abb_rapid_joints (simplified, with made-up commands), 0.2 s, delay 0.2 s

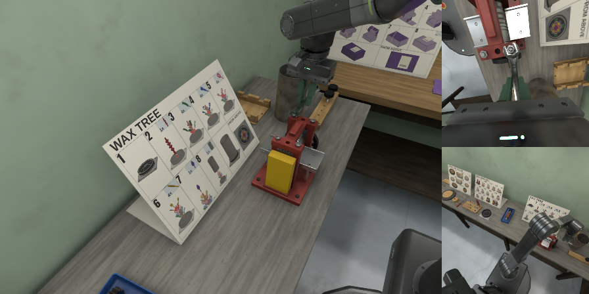R joints 28 37 79 0 64 68, 492 -302 182, 0 0 -100, 100 -9 0, 13. Torso joints 454. Camera 326 355 626, 42 -59 -69, -84 -54 -5
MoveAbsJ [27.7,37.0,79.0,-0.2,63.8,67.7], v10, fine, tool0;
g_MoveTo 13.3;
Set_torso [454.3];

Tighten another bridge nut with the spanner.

MoveAbsJ [29.3,38.8,74.6,0.1,66.9,62.2], v100, fine, tool0;
g_MoveTo 0.0;
